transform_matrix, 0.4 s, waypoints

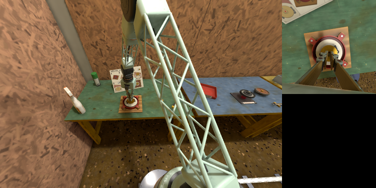R 746 282 86, 0 0 -100, -29 -96 0, 10. Camera 62 206 794, 72 -4 -69, -5 -100 0
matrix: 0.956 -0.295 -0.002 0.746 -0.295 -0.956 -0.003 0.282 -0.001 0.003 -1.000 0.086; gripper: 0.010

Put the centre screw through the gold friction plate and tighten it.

matrix: 0.559 -0.829 -0.002 0.746 -0.829 -0.559 -0.001 0.282 0.000 0.003 -1.000 0.086; gripper: 0.000
